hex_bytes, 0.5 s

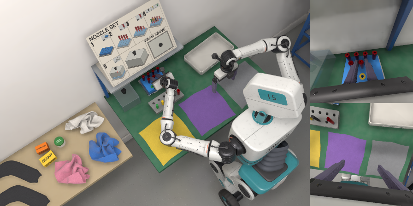R 244 1589 935, 0 100 0, 81 0 58, 128. L -165 1696 1074, -45 64 62, 81 0 59, 25. Base. Camera 1763, -8 88 46, 100 9 0

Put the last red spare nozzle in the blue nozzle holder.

8008008008008008000008AA8046A0800800800CE8800800800
